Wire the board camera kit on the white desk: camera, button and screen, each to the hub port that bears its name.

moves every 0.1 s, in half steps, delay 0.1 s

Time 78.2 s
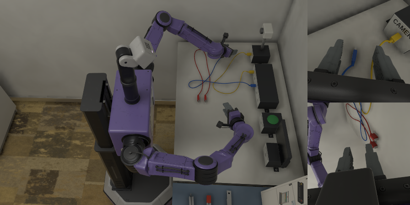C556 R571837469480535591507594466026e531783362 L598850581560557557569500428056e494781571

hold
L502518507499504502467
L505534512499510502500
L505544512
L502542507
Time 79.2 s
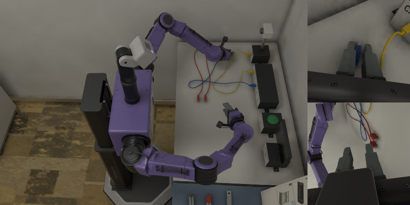C556 R571837469480535591507594466026e531783362 L599861583561558554566500425017e497783570

hold
hold
L498500499500500500483
hold
hold
hold
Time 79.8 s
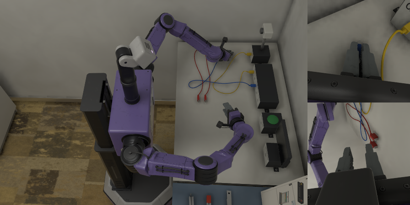C556 R571837469480535591507594466026e531783362 L599861583561558554566500425008e497783570

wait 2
L498478485499506502500
L494458469499516504500
L489450445495534509500
R498498499499500502500 L484456425492552512500
R499500498498502514500 L480466403492566514500
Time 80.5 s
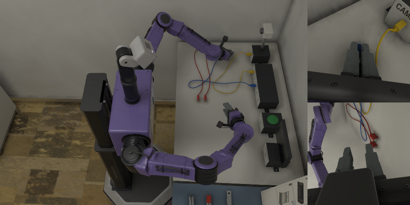C556 R571837469480535591507594466026e531783362 L597856577565560546558501418008e488784573

R500502494494506529500 L475474383492572512500
R501506488489510547500 L471480361495576509500
R503506482485512558500 L467482345496578505500
R507504477482514563500 L462484333498578501500
R507504475479514567500 L460486328499576498500
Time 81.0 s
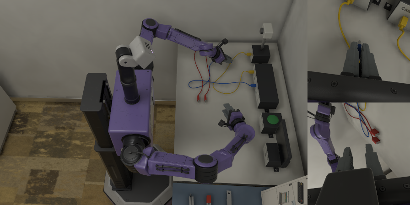C556 R571837467476534591486591462026e531783363 L592851556573567513517501402008e475799576

R507504475479514567500 L454488325498574491500
R506504473479512567500 L452490324496572486500
R508504473477514566500 L451492322493572481500
R505504474475512566500 L451492322490572478500e510490501
R504506478475514566500 L451492324486570475500e528462504
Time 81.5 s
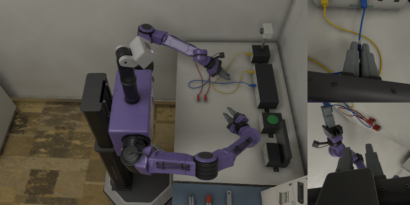C556 R573838461468534588440565453026e532781367 L583849518574561471463501407008e471805576

R504506480473514565500 L451488330481568472500e560412501
R502508486473514567500 L451486338477566473500e587384494
R499508489471512565500 L450486346474566474500e603390482
R497508495473512559500 L453488360471562477500e608416471
R493508502476510549500 L455490375472556482500e601442467
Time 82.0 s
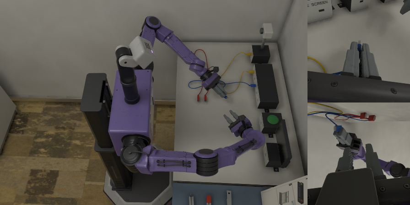C556 R573839458461534586417527452026e532782370 L574846489564544437429502429008e481791576

R488512513482508534500 L463490402475544487500e584462468
R485516525490504520500 L472492430480532490500
R487512523 L483494458487520494500
hold
R496502505
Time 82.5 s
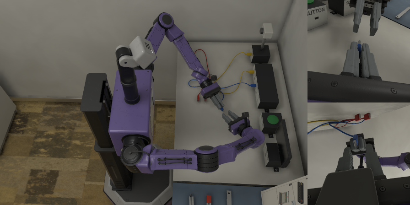C556 R571842461457534584411500455026e533784374 L567844470545527415411500453008e497783570

hold
hold
hold
R494508515500500500496
R487516530500500500487
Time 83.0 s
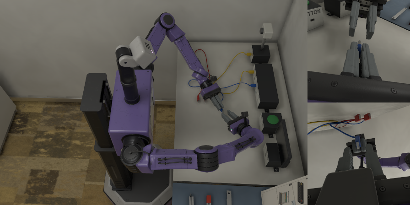C556 R571842462457534584411500455022e533784374 L567844470544526414411500454008e497783569

R484518533
R489512524
R492506512
hold
hold
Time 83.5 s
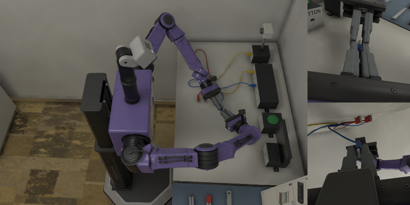C556 R569845466457534584411500454013e533785377 L567844470544526414411500454008e497783569

R500500500498500499487
hold
hold
hold
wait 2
L500500500500500500526
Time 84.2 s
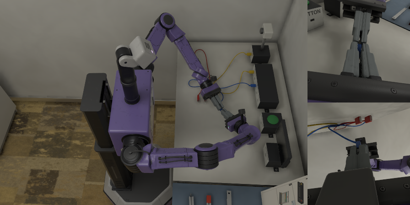C556 R569845466457534584411500454003e533785377 L567844470544526414411500454008e497783569

hold
hold
hold
R500500500512492480500 L500500500502500501500
R500500500530478446500 L500502500504500501500
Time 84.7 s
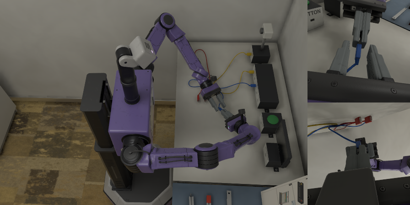C556 R569845466457535584411501454003e533785377 L567844470544526414411500454034e497783569

R500500500546464413500
R500500500555456395500 L501504498506500502500
R500498500560454386500 L501504498
R500498500562452385500 L501504498505500504500
R500500500563452383500 L501504498
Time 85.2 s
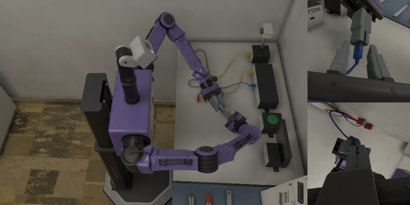C556 R569845466457534584445564446003e533787375 L567845469544529415411500454034e498782569

R501500498563452383500 L501504498505500504500
R501500498553460403500
R500500500533474437500 L500502500
hold
hold
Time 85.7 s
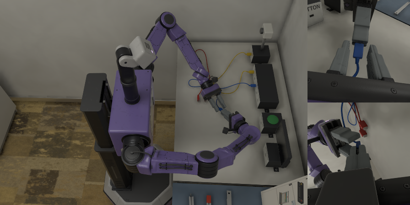C556 R569845466457534584514594469003e533792372 L567845469543532416411500454034e499780568

R498500499
hold
hold
L500500500500500500495
L501498502500500500488
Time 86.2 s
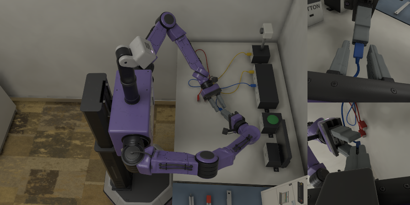C556 R569845466457534583515594469003e533792371 L567845469543532416411500454029e499780568

hold
hold
hold
hold
L500500500500500500478
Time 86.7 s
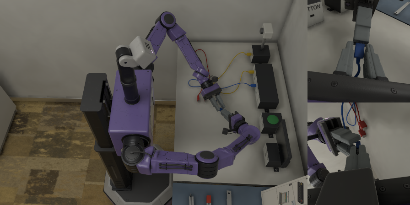C556 R569845466457534584515594469003e533792371 L567845470543532416411500454022e498780568

hold
L500500500
hold
hold
hold
R500498500500498500523
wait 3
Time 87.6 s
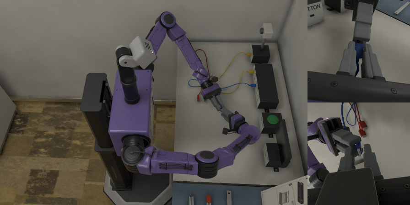C556 R569845466457535583516594469026e533792372 L567845470543532416411500454016e498780568

R503492482
R510480451
R505462416 L502498499504496501500
R488448388 L509496496512486508500
R472446386502500501500 L511496491520480512500
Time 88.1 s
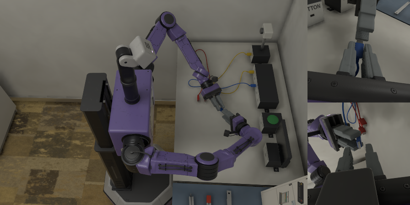C556 R570842461457535583516594469026e533790367 L568845470544532416411500454016e498780568

R467452405 L510498493525478515500
R468464430 L513502498524476517500
R472472446 L518504503522476517500
R474474451 L529506500524468519500
R479474450 L541506489529460523500
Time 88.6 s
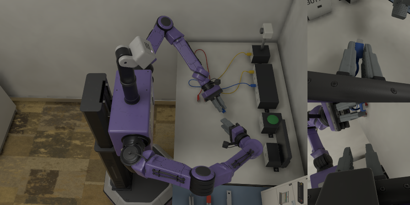C556 R564834443458534584516594470026e526782350 L570846468551548429419499442016e496790571

R482480460 L554510478530450527500
R491488474 L569514470526444526500
L584518462519438522500
L594522456511434513500
L602524454503430503500
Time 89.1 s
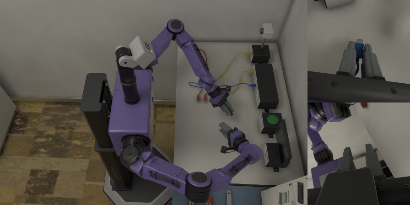C556 R561830436457534584515594470026e522779344 L583849463560570460445499416016e518787556

L606524456498430491500
L600522462495436482500
L590520470496446478500
L576518480497460480500
L565516485
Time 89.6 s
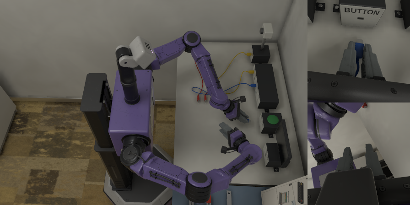C556 R561830436457534584515594470026e522779344 L603854456575565489486500401016e533791534

L546512490
L526508495
hold
hold
L502500501
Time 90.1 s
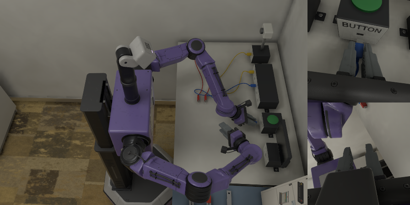C556 R561830436457534584515594470026e522779344 L610856454578562494492500400016e535793529

hold
L502500501
L508500500
L515500500
L516502501
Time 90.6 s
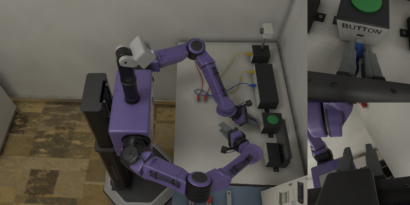C556 R561830436457534584515594470026e522779344 L611856454578562494492500400016e535793529

L515500500
L513500499
L513498499
L515500500
R500500500 L517500499
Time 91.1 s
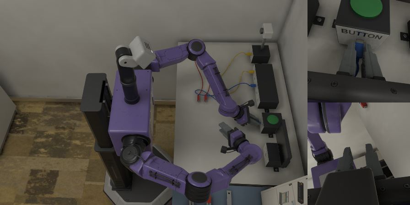C556 R561830436457534584516594470026e522779344 L613856454578562494492500400016e535793528

L519500499
L523500498
L525500499
L527500499
hold
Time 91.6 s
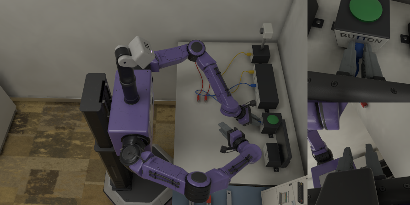C556 R561830436457534584516594470026e522779344 L615856454577563494493500400016e536793527

hold
hold
hold
L513500499
L504500501
L500500500
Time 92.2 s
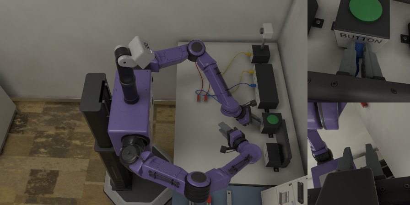C556 R561830436457534584516594470026e522779344 L615856454577563494492500400016e536793527

L498500501
hold
hold
L498500499
hold
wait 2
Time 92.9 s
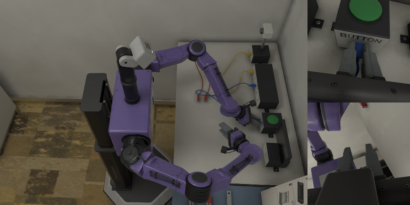C556 R561830436457534584515594470026e522779344 L615856454578562494492500400016e536793527

L498500501500500500515
hold
L498500501
hold
R500500500498502501500 L498496501
R500500508493508510500 L481476509500504500500
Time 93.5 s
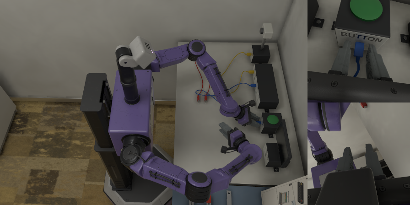C556 R561830436457534584515594470026e522779344 L615856454578562494492500400031e536793527

R499498516487514523500 L461456520499510502525
R499496527481522536500 L439446530501528504500
R499496533479528546500 L426450541502546507500
R498498535475530551500 L415458551502560509500
R498498535476532554500 L406468559502568509500
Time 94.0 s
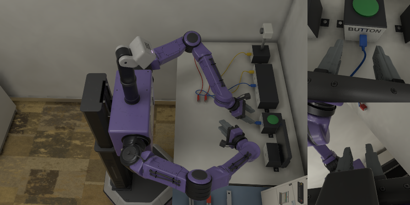C556 R561830440460534585492591460026e523776346 L605848459575564482476501403056e531789538

R498498535476532555500 L398474566504572509500
R498498537476532555500 L391480575504572509500
R498496537476532555500 L388484578504572507500
R498498535478532556500 L387490582502572507500
R500496535480534557500 L387496582503572505500
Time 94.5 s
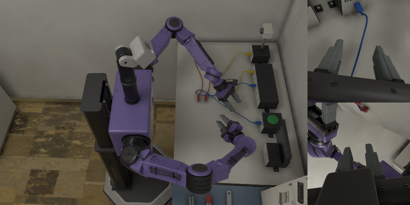C556 R561829448467534588446570453026e523771351 L582844476552570451431501428056e503785566

R500498535480532557500 L390500581503572505500
R500496535480532557500 L393506577505574505500
R498498535482532557500 L396510574505574505500
R498498535482532557500 L405514569505574505500
R498496535484532556500 L416518561505574504500
